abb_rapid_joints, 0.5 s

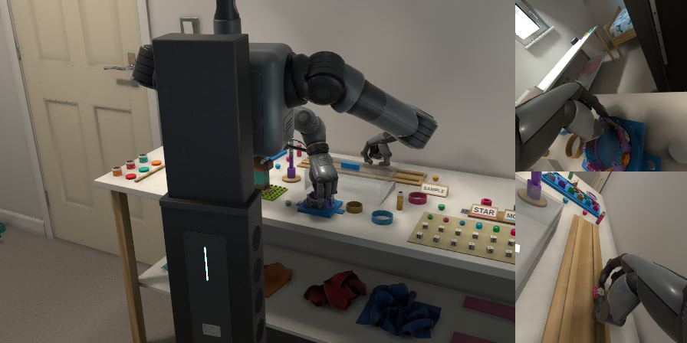R joints 28 52 -32 81 84 -55 -43, 611 -305 19, 0 1 -100, 60 80 1, 12, tips 17 27 107, 26 66 109, 6 43 74, -13 40 66. L joints 74 12 -92 101 105 -48 -60, 241 -186 39, -6 -5 -100, 85 53 -7, 0, tips 17 -36 123, 24 -56 125, 6 -45 64, -14 -43 56. Torso joints 650. Base. Camera -1179 -463 725, 88 29 -38, 30 -95 -3
T_ROB_R: MoveAbsJ [27.8,52.2,-31.8,80.5,83.5,-55.2,-43.0], vmax, fine, tool0;
T_ROB_R: g_MoveTo 11.6;
T_ROB_R: Set_thumb [17.0,26.7,107.3];
T_ROB_R: Set_index [25.7,66.3,109.2];
T_ROB_R: Set_middle [5.6,43.3,74.4];
T_ROB_R: Set_ring [-13.1,40.3,65.9];
T_ROB_L: MoveAbsJ [74.1,12.4,-92.5,101.0,105.1,-47.9,-59.8], vmax, fine, tool0;
T_ROB_L: g_MoveTo 0.0;
T_ROB_L: Set_thumb [16.8,-36.3,123.2];
T_ROB_L: Set_index [24.3,-56.2,124.9];
T_ROB_L: Set_middle [5.6,-45.0,63.6];
T_ROB_L: Set_ring [-13.5,-42.6,56.2];
Set_torso [650.4];
Set_base [0.0,0.0,0.0];

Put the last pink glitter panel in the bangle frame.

T_ROB_R: MoveAbsJ [33.7,48.8,-31.7,70.4,90.9,-64.4,-62.2], vmax, fine, tool0;
T_ROB_R: g_MoveTo 11.7;
T_ROB_R: Set_index [26.0,66.0,109.1];
T_ROB_R: Set_middle [5.6,43.6,73.9];
T_ROB_R: Set_ring [-13.3,40.2,66.0];
T_ROB_L: MoveAbsJ [74.2,12.4,-92.5,101.0,105.1,-47.9,-59.7], vmax, fine, tool0;
T_ROB_L: Set_thumb [19.7,-47.3,119.5];
T_ROB_L: Set_index [23.3,-46.2,120.7];
T_ROB_L: Set_middle [5.6,-45.1,63.6];
T_ROB_L: Set_ring [-13.4,-42.5,56.6];
